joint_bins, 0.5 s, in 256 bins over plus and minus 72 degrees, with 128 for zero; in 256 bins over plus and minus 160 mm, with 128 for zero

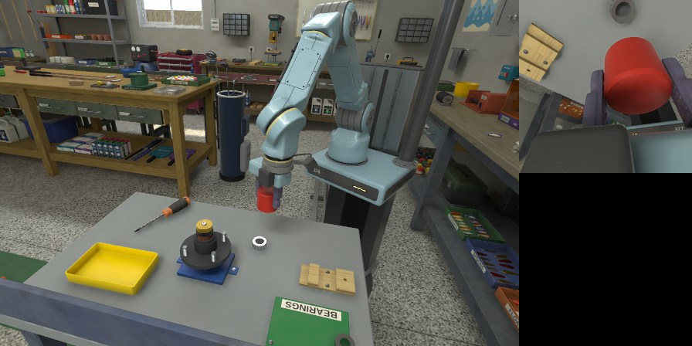R joints -7 41 7 91 -22 57 6, 611 114 148, 1 0 -100, -7 -100 0, 50. Torso joints 577. Camera 1024 470 505, -63 -63 -46, -72 70 3

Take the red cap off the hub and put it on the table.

116 135 117 152 148 90 177 145 128
